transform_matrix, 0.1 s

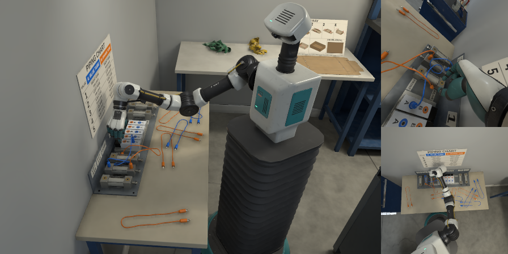R 578 -337 989, 6 -3 -100, 54 84 1, 11, tips 15 29 125, 15 66 125, 6 43 74, -10 40 66, -22 39 59. Base. Camera 767 722 1864, -36 -70 -61, -89 45 2
matrix: -0.840 0.540 0.055 0.578 0.539 0.842 -0.028 -0.337 -0.062 0.007 -0.998 0.989; gripper: 0.011; thumb: 0.015 0.029 0.125; index: 0.015 0.066 0.125; middle: 0.006 0.043 0.074; ring: -0.010 0.040 0.066; little: -0.022 0.039 0.059
base: 0.000 0.000 0.000

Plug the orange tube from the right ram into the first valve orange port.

matrix: -0.866 0.495 0.073 0.576 0.493 0.869 -0.045 -0.333 -0.086 -0.003 -0.996 0.975; middle: 0.006 0.043 0.075
